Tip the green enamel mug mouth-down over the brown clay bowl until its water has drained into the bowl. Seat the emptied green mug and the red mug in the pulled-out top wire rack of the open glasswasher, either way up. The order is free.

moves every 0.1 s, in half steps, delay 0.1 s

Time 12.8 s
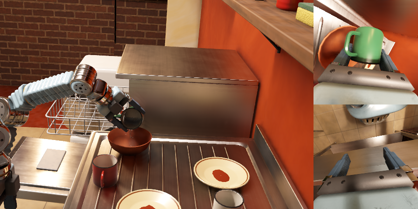C523 R416648415500600500502500600094e354626376 L488631524568568527566427517073e378630528

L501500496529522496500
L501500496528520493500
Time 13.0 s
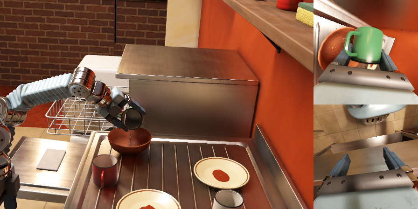C523 R416648415500600500502500600094e354626376 L488631524571565528567426504073e376629528

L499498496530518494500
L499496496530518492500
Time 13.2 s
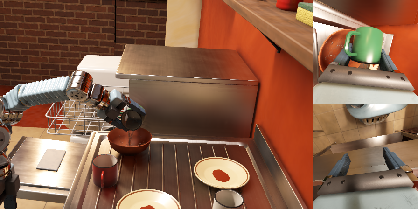C523 R416648415500600500502500600094e354626376 L489631523574560530564424492073e373628528

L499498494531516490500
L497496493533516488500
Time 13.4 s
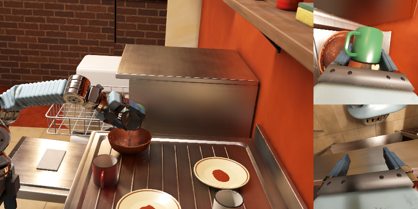C523 R416648415500600500502500600094e354626376 L489631523578554531561424479073e370628528

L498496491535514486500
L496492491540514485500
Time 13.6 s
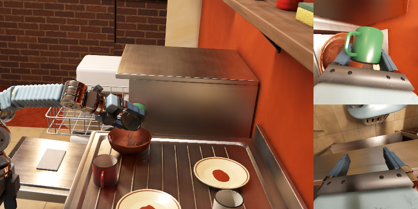C523 R416648415500600500502500600094e354626376 L489630522582547533556425467073e367627528

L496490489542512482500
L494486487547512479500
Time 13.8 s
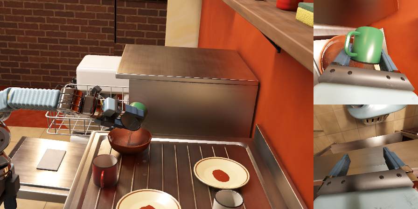C523 R416648415500600500502500600094e355626376 L489630521586537535550427453073e364627528

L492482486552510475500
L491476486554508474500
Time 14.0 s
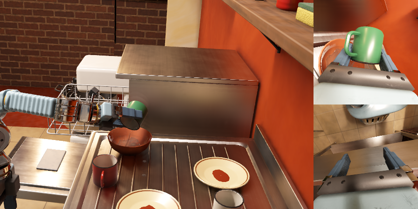C523 R416648415500600500502500600094e355626376 L488628520590524537543433440073e360626527

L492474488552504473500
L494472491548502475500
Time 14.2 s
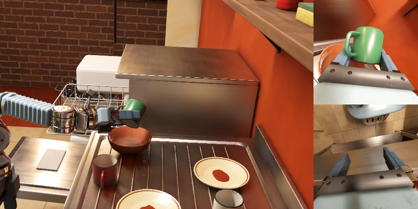C523 R416648415500600500502500600094e355626376 L488625518592508537535442426073e358626527

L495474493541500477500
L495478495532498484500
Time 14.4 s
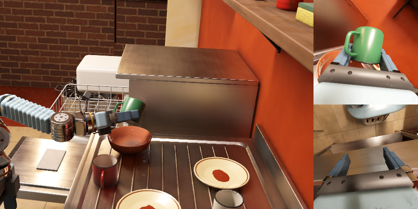C523 R416648415500600500502500600094e355626376 L487623517593494537530452417073e357626527

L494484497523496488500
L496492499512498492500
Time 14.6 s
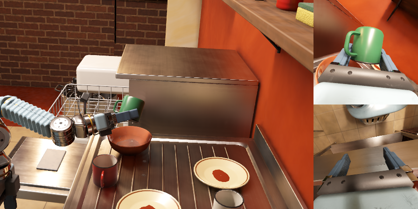C523 R416648415500600500502500600094e355626376 L487621517592485537528459413073e357626527

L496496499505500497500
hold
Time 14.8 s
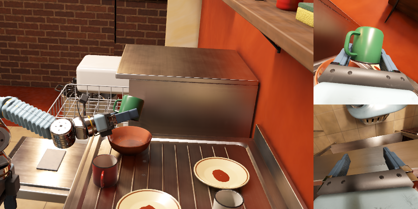C523 R416648415500600500502500600094e355626376 L487620517591482537528462412073e358626527

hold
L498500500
